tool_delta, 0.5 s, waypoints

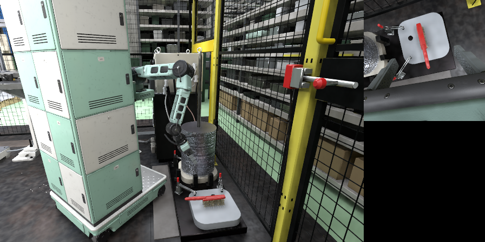R 69 585 1079, 53 85 6, 12 0 -99, 110. Camera 1076, 0 31 95, 100 0 0

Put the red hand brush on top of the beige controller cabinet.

R437501603500500500500
